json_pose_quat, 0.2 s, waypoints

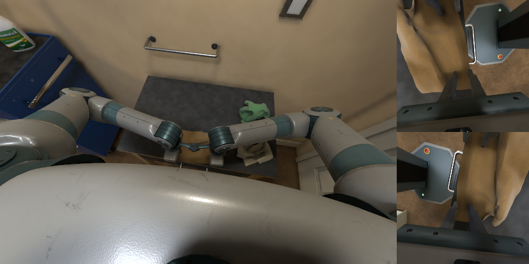R 296 -35 774, 0 0 -100, 100 8 0, 30. L 286 135 775, 0 0 -100, -100 0 0, 32. Base. Camera 114 10 1470, 41 6 -91, 15 -99 0
{"right": {"position": [0.296, -0.035, 0.774], "rotation": [0.000, 0.676, 0.737, 0.001], "gripper": 0.030}, "left": {"position": [0.286, 0.135, 0.775], "rotation": [0.001, 0.708, -0.707, 0.000], "gripper": 0.032}, "base": [0.000, 0.000, 0.000]}

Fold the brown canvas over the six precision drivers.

{"left": {"gripper": 0.029}}
